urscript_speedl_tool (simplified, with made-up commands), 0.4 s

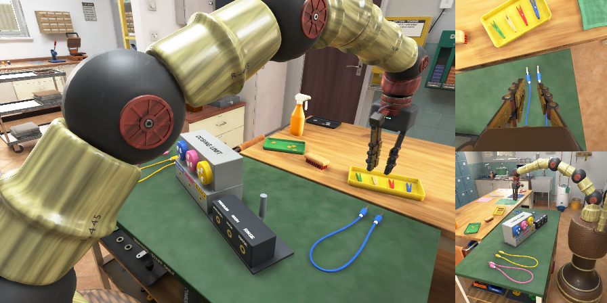R 429 346 648, 11 99 9, 63 0 -78, 28. Base. Camera 531, 0 43 90, 100 -1 0

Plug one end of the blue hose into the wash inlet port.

speedl(in_tool([-0.014, -0.001, 0.085, 0.00, 0.00, 0.00]), a=5)
rq_move(202)
set_base([0.000, 0.000, 0.000])
